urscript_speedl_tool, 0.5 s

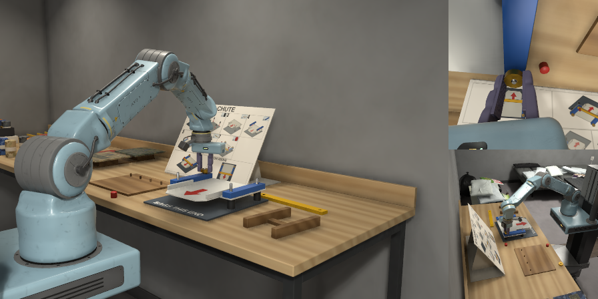R -73 304 1506, 0 100 1, -93 0 38, 25. Base. Camera 379, 0 16 99, 100 -1 0

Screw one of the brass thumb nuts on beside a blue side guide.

speedl(in_tool([-0.020, -0.010, 0.000, 0.01, 0.00, 1.76]), a=5)
rq_move(254)
set_base([0.000, 0.000, 0.000])
